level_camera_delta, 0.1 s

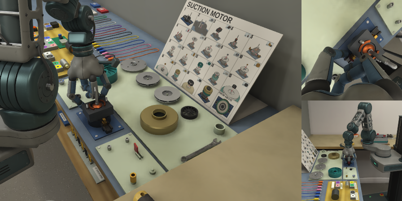R -184 509 699, 6 98 -18, -84 -4 -55, 33, tips 0 -27 157, -15 0 128, 0 25 157, 23 0 97. Base. Camera 1349, 1 58 81, 100 -1 0

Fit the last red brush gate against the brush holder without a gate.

R500500500500500500497t500503501i497500497m500500500r501500501 B500500500
